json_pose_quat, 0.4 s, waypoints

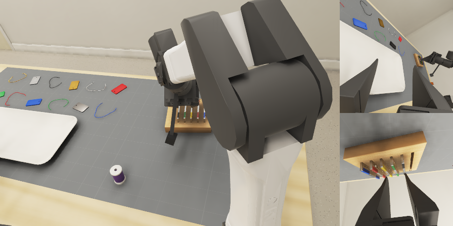R 438 -142 57, 68 1 -73, -4 100 -2, 36. L 301 375 120, 76 -57 -30, -28 -71 65, 75. Camera -74 -237 527, 70 19 -69, 16 -98 -11
{"right": {"position": [0.438, -0.142, 0.057], "rotation": [0.365, -0.021, 0.931, -0.001], "gripper": 0.036}, "left": {"position": [0.301, 0.375, 0.120], "rotation": [0.381, 0.805, 0.042, 0.454], "gripper": 0.075}}

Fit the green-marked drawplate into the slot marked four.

{"right": {"position": [0.398, -0.140, 0.109], "rotation": [0.372, -0.019, 0.928, 0.005], "gripper": 0.075}}
